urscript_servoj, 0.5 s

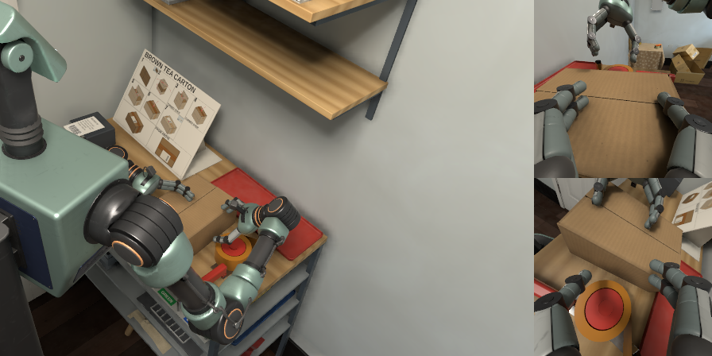R joints 11 22 95 69 -95 -12, 487 -189 133, 8 73 -68, 91 23 35, 81, tips 0 -54 146, 12 44 147, -12 44 146. L joints 9 -8 81 66 -89 -5, 467 -44 119, 1 -96 -28, -100 2 -9, 99, tips 0 58 146, 12 -58 147, -12 -57 146. Torso joints 832. Base. Camera -374 -582 1178, 71 24 -67, 45 -88 16
servoj([0.1905, 0.3853, 1.6546, 1.2086, -1.6512, -0.2147]) # right
rq_move(92) # right
set_thumb([0.000, -0.054, 0.146]) # right
set_index([0.012, 0.044, 0.147]) # right
set_middle([-0.012, 0.044, 0.146]) # right
servoj([0.1558, -0.1426, 1.4180, 1.1488, -1.5450, -0.0799]) # left
rq_move(55) # left
set_thumb([0.000, 0.058, 0.146]) # left
set_index([0.012, -0.058, 0.147]) # left
set_middle([-0.012, -0.057, 0.146]) # left
set_torso([0.832])
set_base([0.000, 0.000, 0.0000])

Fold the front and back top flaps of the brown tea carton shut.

servoj([0.1072, 0.4641, 1.8257, 1.1065, -1.7297, -0.5894]) # right
rq_move(145) # right
set_thumb([0.000, -0.033, 0.145]) # right
set_index([0.012, 0.028, 0.146]) # right
set_middle([-0.012, 0.027, 0.145]) # right
servoj([0.1505, -0.1429, 1.4105, 1.1335, -1.5397, -0.1016]) # left
rq_move(50) # left
set_thumb([0.000, 0.062, 0.145]) # left
set_middle([-0.012, -0.055, 0.147]) # left
set_base([0.000, 0.000, -0.0003])
